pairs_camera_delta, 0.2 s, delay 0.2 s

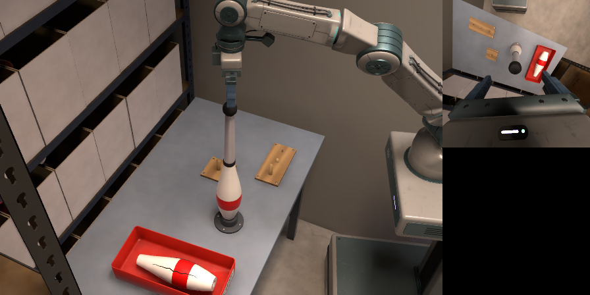R 24 -152 1217, 1 71 71, 0 71 -71, 110. Base. Camera 1325, -1 -71 -71

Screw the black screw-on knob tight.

position x=-1 y=-16 z=-16 rotation rx=-0.1 ry=+0.2 rz=-0.1 | base forward=+0 left=+0 turn_left=+0.0
